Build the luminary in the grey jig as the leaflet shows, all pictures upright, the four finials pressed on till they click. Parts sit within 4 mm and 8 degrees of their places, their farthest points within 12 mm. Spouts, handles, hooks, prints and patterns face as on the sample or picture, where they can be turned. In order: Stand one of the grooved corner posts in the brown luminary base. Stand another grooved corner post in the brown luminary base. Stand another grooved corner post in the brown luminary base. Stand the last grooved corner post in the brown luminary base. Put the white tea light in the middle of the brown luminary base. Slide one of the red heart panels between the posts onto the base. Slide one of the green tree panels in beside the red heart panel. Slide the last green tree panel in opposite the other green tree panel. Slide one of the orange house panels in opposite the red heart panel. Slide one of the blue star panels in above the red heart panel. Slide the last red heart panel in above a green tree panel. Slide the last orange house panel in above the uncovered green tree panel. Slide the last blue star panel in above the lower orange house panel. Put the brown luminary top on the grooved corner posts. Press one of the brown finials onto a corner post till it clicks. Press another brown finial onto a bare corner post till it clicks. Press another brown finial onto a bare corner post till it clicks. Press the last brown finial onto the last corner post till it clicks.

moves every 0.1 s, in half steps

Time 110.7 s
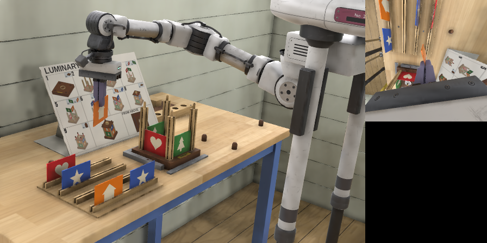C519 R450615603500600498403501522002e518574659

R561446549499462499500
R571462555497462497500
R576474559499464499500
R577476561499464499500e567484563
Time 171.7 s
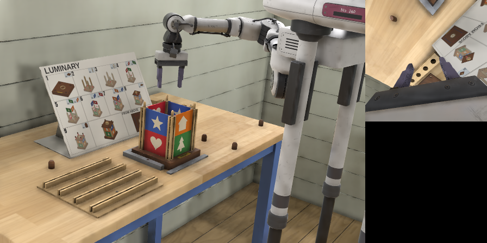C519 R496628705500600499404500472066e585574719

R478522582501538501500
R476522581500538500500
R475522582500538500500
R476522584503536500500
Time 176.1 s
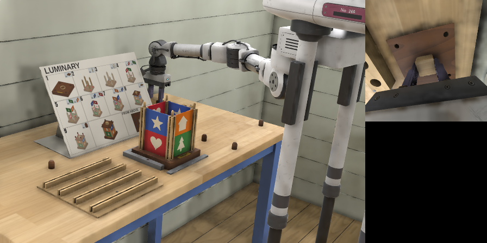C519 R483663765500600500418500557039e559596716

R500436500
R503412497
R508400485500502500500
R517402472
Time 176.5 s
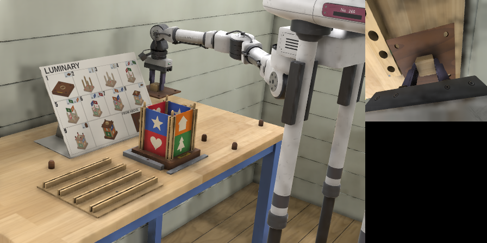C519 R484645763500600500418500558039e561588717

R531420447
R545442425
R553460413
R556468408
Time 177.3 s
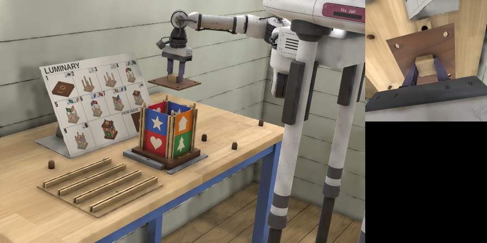C519 R503627727499600500419499559039e592572718

R525470394
R518470393
R511468395499502499500
R505468392e488484495
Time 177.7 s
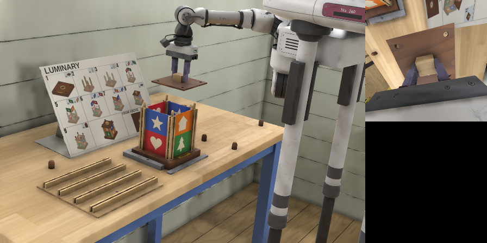C519 R506620705500600500420500559039e596566716

R501470391e480500501
R498470391e473494500
R500468392
R500468392e459486495
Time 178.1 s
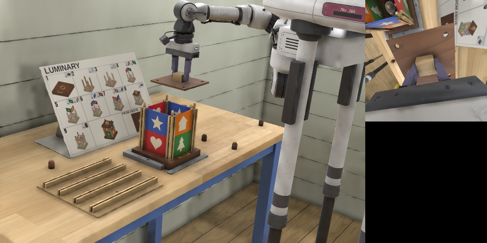C519 R506614682500600500420499559039e591563715

R500470392e450500499
R500470392e446488492
R501468394500502500500e444476485
R501468394e430490486
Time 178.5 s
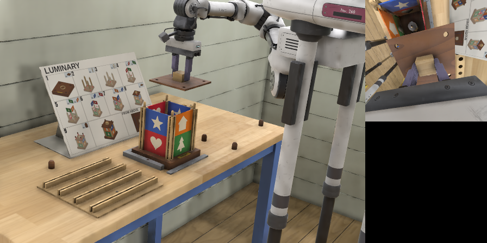C519 R506607659499600501420499560039e580560713

R501470394e425488482
R501472394e418492478
R500482395e414496474
R500500401e419496471
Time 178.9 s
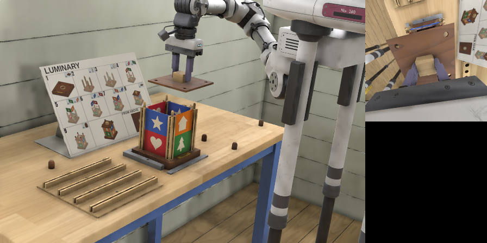C519 R506603637499600500420499560039e563558709

R500532425499502499500e428520481
R501556450e443538492
R500556476e467534500
R500540492
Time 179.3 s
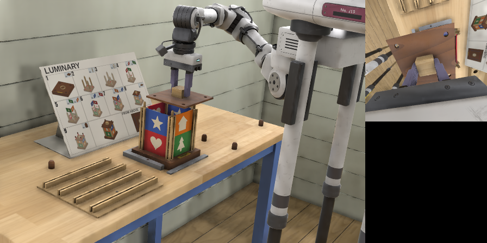C519 R506613628500600500421500561039e551563706

R500520497
hold
R500500500
hold
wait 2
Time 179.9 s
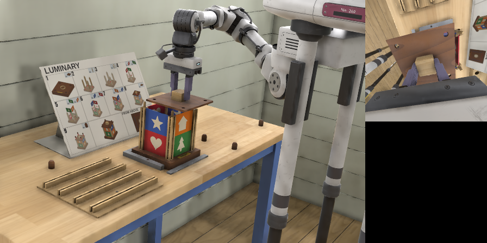C519 R506614628500600500421500561039e550564706

R491502510
R480504520
R469504532
R467506537
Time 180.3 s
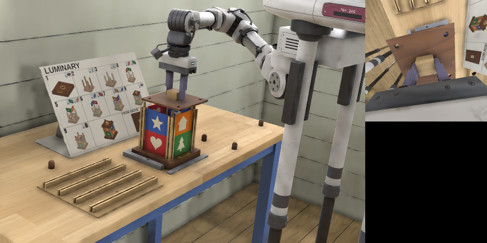C519 R502615632500600500421500561039e551566707

R472510531
R483512519
R491512508
R497514503
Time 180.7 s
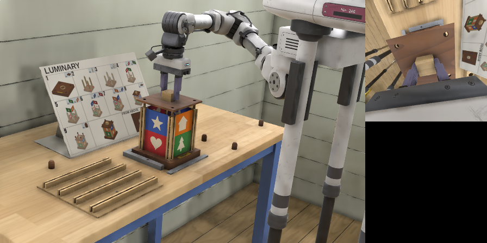C519 R498618636500600500421500561039e552568708

R500514500
R501514499
R500516497
R500516497
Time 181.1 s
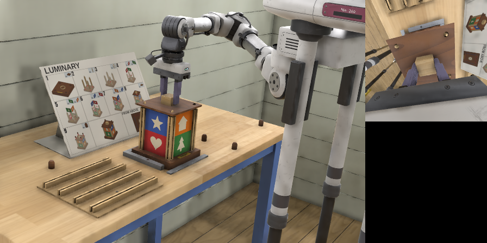C519 R498621636500600500421500561039e551569709

R500512497
R501510499
R500506500
R500502500500500500500
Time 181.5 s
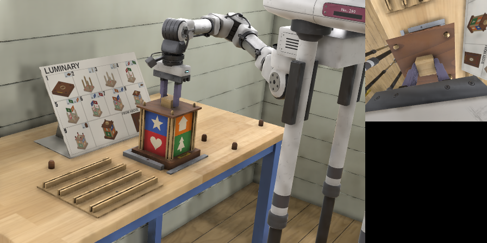C519 R498623636499600500421500561039e551570709

hold
hold
R500502500500500500517
R500500500
hold
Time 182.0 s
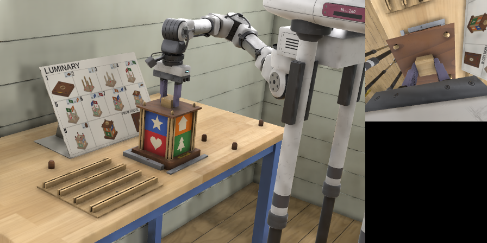C519 R498623636500600500421500561047e551570709

hold
hold
R499486501
R500472500
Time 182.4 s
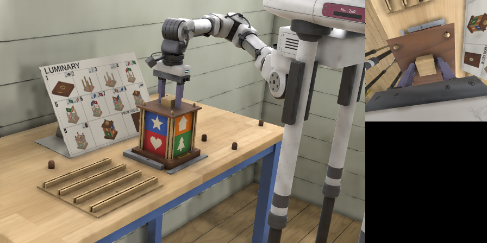C519 R498622636499600500421500561056e551570709

R500452500
R500440500
R500444500
R501462499
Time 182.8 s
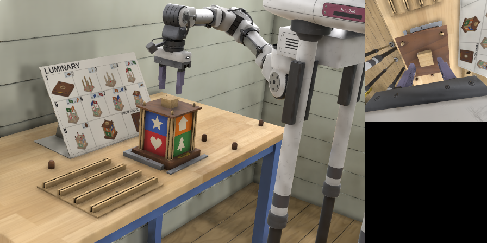C519 R498611636499600500421500561056e552565707

R500482500
hold
hold
hold
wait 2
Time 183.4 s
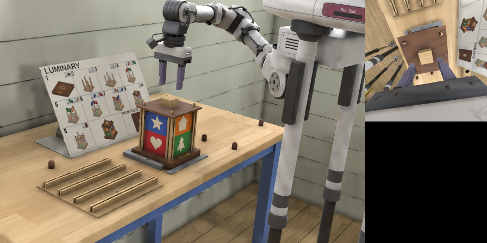C519 R498609636499600500421500561056e552564707

B497504500
B493511500
B488519500
B484526501
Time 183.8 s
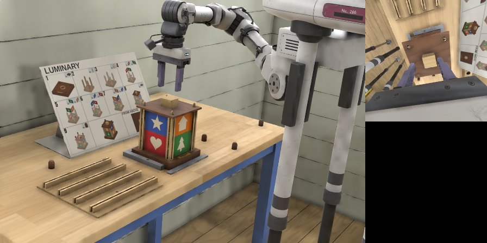C519 R497609629499600500421500561056e551564702

B481532501
B478536501
B476539500
B476540500
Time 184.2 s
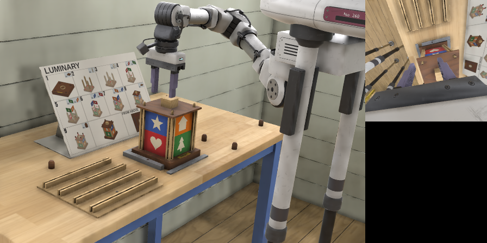C519 R493609611499600500420500561056e547564685

B476540500
B477537501
B480533501
B483528501
